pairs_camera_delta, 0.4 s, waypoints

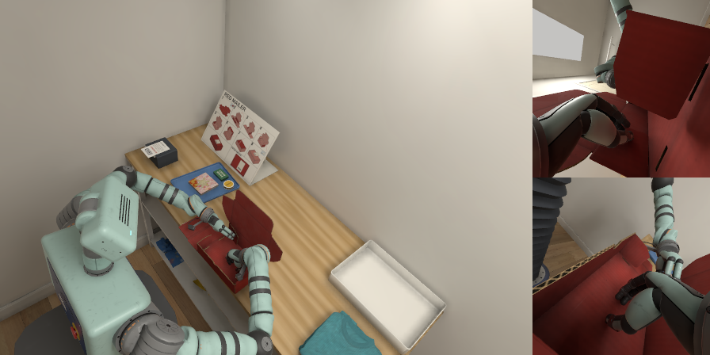R -126 344 1340, -11 70 71, -68 -57 46, 27, tips 13 20 104, 17 59 105, 4 59 105. L -142 239 1395, 67 63 40, -48 -4 87, 4, tips 12 -31 105, 17 -48 105, 4 -46 104. Base. Camera 2012, 11 -70 -70

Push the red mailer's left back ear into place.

R: position x=+0 y=+7 z=+4 rotation rx=-0.3 ry=-0.1 rz=-0.1 grip=+2 thumb thumb_x=+0 thumb_y=-2 thumb_z=+0 index index_x=+0 index_y=+0 index_z=+1 middle middle_x=+0 middle_y=+1 middle_z=+1 | L: position x=-16 y=+0 z=-1 rotation rx=-4.0 ry=-0.7 rz=+2.1 grip=+3 thumb thumb_x=+0 thumb_y=+0 thumb_z=+0 index index_x=+0 index_y=-1 index_z=+1 middle middle_x=-1 middle_y=-5 middle_z=+3 | base forward=+0 left=+0 turn_left=+0.0
